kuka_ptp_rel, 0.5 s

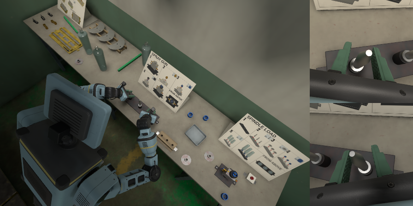R joints 80 28 -45 110 -149 79 34, 626 -113 81, 70 27 -66, 35 -94 -1, 36. L joints 86 30 -54 108 -147 76 40, 629 97 73, 69 -26 -68, -35 -94 1, 36. Torso joints 336. Base. Camera 239 -385 1190, 37 24 -90, 67 -74 7

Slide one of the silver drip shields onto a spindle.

R: PTP_REL {A1 0.13, A2 1.55, A3 1.18, A4 4.50, A5 1.35, A6 3.33, A7 1.27}
L: PTP_REL {A1 0.34, A2 2.32, A3 1.51, A4 5.67, A5 1.80, A6 3.84, A7 1.44}
